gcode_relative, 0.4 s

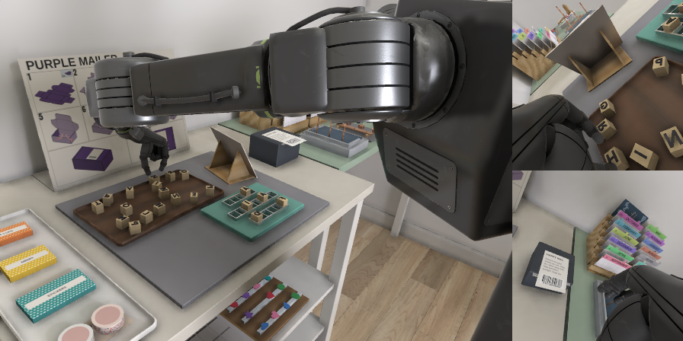R 553 -134 1050, 0 0 -100, 100 0 0, 81, tips 13 -10 103, 18 89 104, 3 90 105, -11 90 102, -24 88 86. L 605 342 858, -1 0 -100, -49 87 0, 14, tips 12 -20 105, 13 -58 106, 6 -36 63, -8 -33 55, -18 -33 50. Base. Camera -247 459 1275, 82 -37 -43, -37 -92 9

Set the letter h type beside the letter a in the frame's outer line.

T1 G91 G1 X-0.1 Y-0.4 Z0.0
T2 G91 G1 X-0.3 Y0.1 Z-0.9 A0.0 B0.0 C0.0 S14.1
